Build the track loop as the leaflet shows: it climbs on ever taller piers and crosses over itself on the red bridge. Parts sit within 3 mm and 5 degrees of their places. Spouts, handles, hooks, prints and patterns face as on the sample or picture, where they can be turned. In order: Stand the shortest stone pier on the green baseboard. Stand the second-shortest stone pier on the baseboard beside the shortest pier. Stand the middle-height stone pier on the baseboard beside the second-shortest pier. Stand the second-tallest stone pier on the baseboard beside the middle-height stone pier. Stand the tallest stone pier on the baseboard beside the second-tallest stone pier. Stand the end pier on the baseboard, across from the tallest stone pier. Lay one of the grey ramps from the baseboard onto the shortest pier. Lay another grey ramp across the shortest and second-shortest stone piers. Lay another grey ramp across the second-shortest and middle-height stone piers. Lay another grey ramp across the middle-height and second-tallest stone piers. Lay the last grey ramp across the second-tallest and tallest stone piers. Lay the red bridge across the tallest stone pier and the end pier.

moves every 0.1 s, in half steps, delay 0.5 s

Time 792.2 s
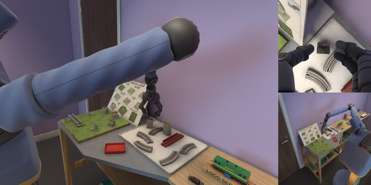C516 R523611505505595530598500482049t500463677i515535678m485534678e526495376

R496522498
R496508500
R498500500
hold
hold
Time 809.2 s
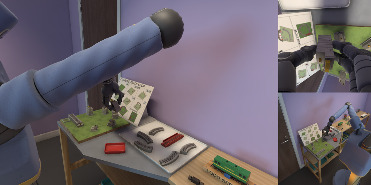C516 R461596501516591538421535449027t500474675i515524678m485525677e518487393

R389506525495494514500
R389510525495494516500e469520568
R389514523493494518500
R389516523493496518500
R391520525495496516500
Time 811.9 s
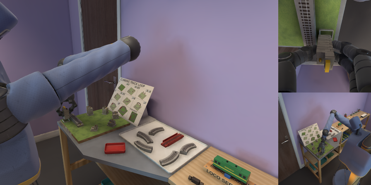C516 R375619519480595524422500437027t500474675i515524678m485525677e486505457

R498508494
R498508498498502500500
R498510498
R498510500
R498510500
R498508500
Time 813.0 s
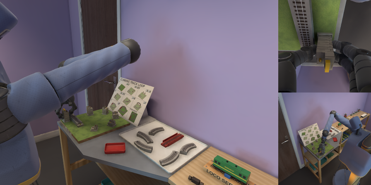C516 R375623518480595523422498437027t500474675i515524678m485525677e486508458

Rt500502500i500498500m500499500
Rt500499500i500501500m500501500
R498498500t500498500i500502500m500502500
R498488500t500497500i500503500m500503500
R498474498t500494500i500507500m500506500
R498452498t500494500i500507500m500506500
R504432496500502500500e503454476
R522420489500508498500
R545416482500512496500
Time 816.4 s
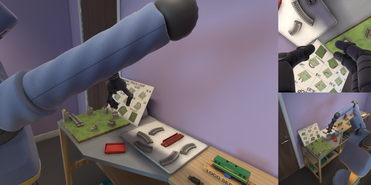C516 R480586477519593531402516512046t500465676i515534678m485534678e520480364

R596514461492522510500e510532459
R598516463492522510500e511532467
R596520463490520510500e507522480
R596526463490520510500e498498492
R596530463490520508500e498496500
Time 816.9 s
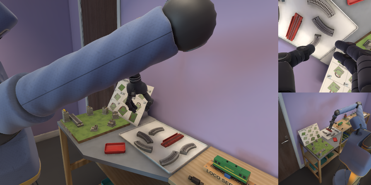C516 R507588467517596524405509531046t500465676i515534678m485534678e524487346

R594532464490518506500e506512506
R590540464490518506500e513524511
R591548466490518506500
R583556468490516506500
R569564473492514504500
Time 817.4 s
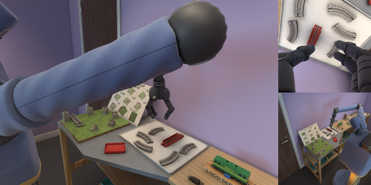C516 R534594457509599514412501548046t500465676i515534678m485534678e525492339

R553570480494512502500
R533566488496510500500e515534523
R516556493496508500500
R504538498
R500524500e512534501
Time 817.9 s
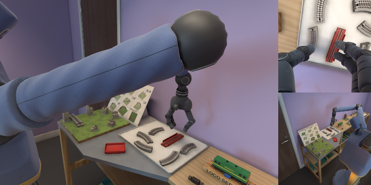C516 R558606448502600504421499561046t500465676i515534678m485534678e528497342

R498510500
R496502498500502500500
R496498500
hold
hold
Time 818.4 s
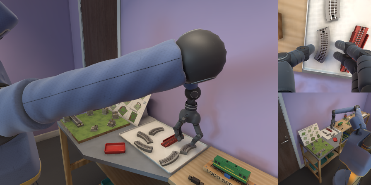C516 R567622444500600500426500567046t500465676i515534678m485534678e531505346

hold
R496496500
R496494500
hold
hold
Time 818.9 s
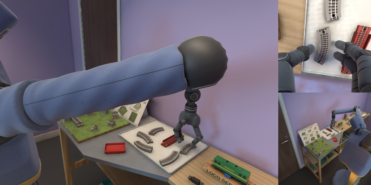C516 R567624444500600500427500568046t500465676i515534678m485534678e532508346

hold
R496510500
R496522500500498500500
R498532500
R500534502
R498526502
R496514500
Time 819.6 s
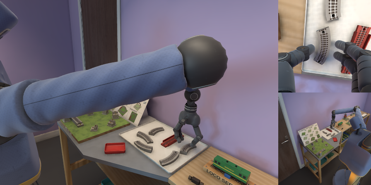C516 R567624444500600500427500568046t500465676i515534678m485534678e532508346

R496502500
hold
hold
Rt500503501i500495500m500496500
R498496502t500504501m500495500
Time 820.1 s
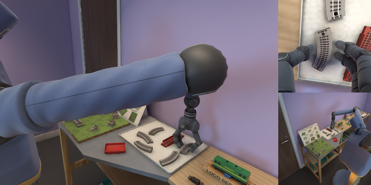C516 R568632445500600500426500567046t500465676i515534678m485534678e533512347

Rt500504500i500495500m500495500
R498496500t500506500i500495500m500495500
Rt500506500i500495500m500495500
R498494500t500505500i500495500m500495500
R498486500t500506498i500495499m500496499
R496472500t500518493i500486495m500487495
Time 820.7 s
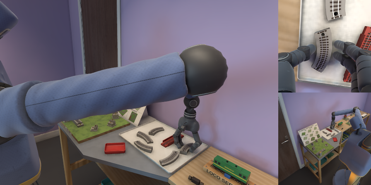C516 R567633445500600500426500567043t500467677i515532678m485532678e533512347

R488450503502494498500t500529487i500478491m500478491e492476492
R478432507504486496500t500532485i500475490m500475490
R455422512506478494500i500475490
R433424519508474492500m500475491
R415432524509472488500e484470465
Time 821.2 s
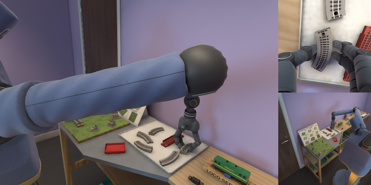C516 R568632445500600500426500567032t500472677i515526679m485526679e533512347

R407442526511468485500e484472467
R403454529511466485500
R403462529509466486500
R405470528507468486500
R407476528507468486500e494486496
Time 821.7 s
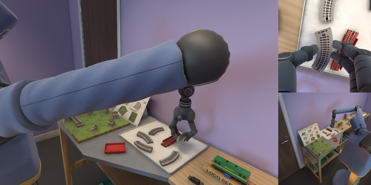C516 R559616447504600505417501556028t500474676i515525678m485525678e530504341

R407478528507466484500e492480502
R405480526505464484500e493480512
R403484527503464484500e495480524
R405486526499466484500e496476536
R407488528497466486500e494474546
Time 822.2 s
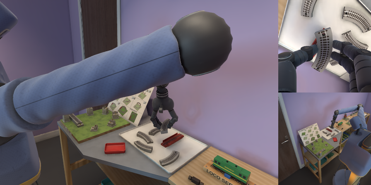C516 R535605454516597517405510530028t500474676i515525678m485525678e527497336

R407490530495464488500e491472554
R405492530493464488500e489470565
R403494529492464490500e485468573
R405496528488464493500e486470577
R405496530486464495500e482470581
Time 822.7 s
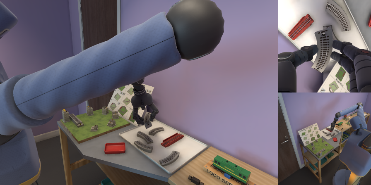C516 R511600461524593526403525500028t500474676i515525678m485525678e524490342

R407500530484464497500e480474583
R407502530484464499500e476476583
R405504530484466501500e476482583
R407506530482466503500e476488583
R409508530480466505500e476494583
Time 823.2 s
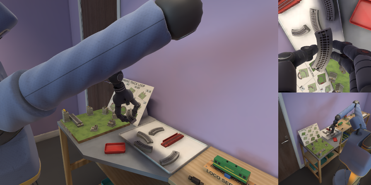C516 R486599469525593528412534467028t500474676i515525678m485525678e520479362

R409510530480468507500e476498583
R403514531482468509500e474504585
R401518533482466509500e474510587
R401526533484466511500e472518589
R401534533484468511500
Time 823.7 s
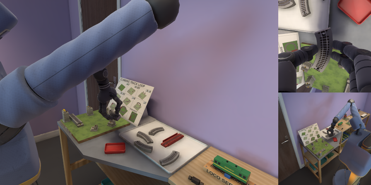C516 R462600476519596521428528436028t500474676i515525678m485525678e511472387

R411542528488472509500
R423548526490476508500
R445550517492480508500
R464548510496486506500
R482538505500492502500e501528526
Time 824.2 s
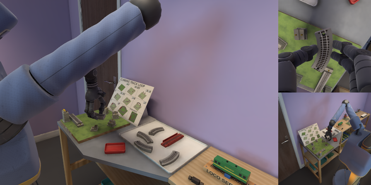C516 R437606484508599508450511414028t500474676i515525678m485525678e501472412

R492526500500496500500e501518516
R498512500e504510504
hold
hold
hold
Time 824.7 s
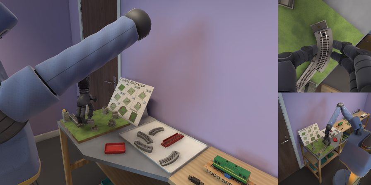C516 R420618489501600500468500405028t500474676i515525678m485525678e496482432

R496498504
R498500508498498502500
R500502510
R500504508498500502500
R498506504
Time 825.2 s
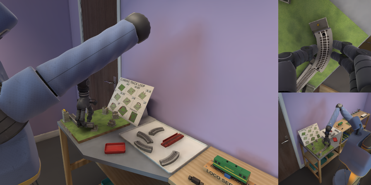C516 R419622489501600500470500405028t500474676i515525678m485525678e495484434

R498508502
R498510500
R498510500
R498508500
R498504500
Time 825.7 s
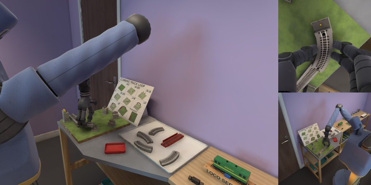C516 R420623491499600499470499404028t500474676i515525678m485525678e496485435

hold
hold
R498500500t500522492i500481494m500482494
Rt500507498i500494499m500494499
Rt500499500i500501500m500501500
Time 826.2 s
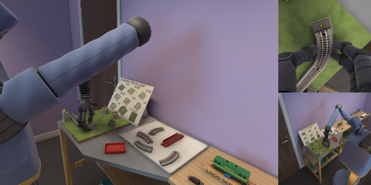C516 R420626491499600499470498405028t500474676i515525678m485525678e496487436

R498498500t500498500i500502500m500502500
R498490500t500497500i500503500m500503500
R500476500t500496500i500504500m500504500
R514462503502502498500t500495500i500504500m500504500
R534452506506504496500t500497500e510466457
R560452501512506493500e521462435
R578454490516508491500
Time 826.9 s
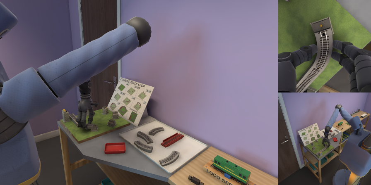C516 R420626491499600499470498405033t500472676i515527678m485528678e496488436

R591460478520510489500
R595468470521512487500
R594476464523514487500t500499500e543492392
R594480462522514489500e543498388
R594484458518512491500e545508386
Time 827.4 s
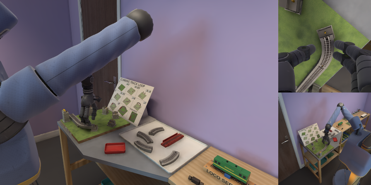C516 R427617492502600503468503405043t500467676i515532678m485532678e498480427

R594490456514514493500e547520384
R592494456510514498500e543526384
R594496454504514502500e537530384
R594496452496514506500
R592502450490514508500
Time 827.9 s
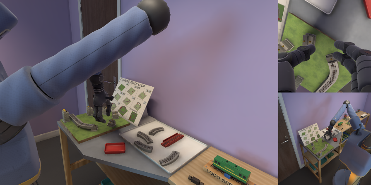C516 R453609485512597521459524412043t500466676i515532678m485532678e510476399

R590506448486514511500e518532419
R588510446483514513500e513526433
R583516444481512513500e512526447
R579524442479512513500e512528459
R567532441480510511500e511528469
